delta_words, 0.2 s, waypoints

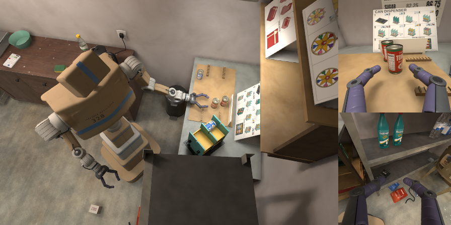R -377 1412 168, 68 52 -52, -58 -6 -81, 40, tips 0 -29 146, 0 28 147. L 284 1424 785, 98 16 -15, -15 0 -99, 64, tips 0 41 146, 0 -40 146. Base. Camera 2306, -1 90 44, 100 1 0

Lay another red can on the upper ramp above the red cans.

R right 0 tipaway 0 open 1t500501500i500501499 L right 20 down 4 near 3 tipaway 0 open 1t500501500i500499500 B500500500
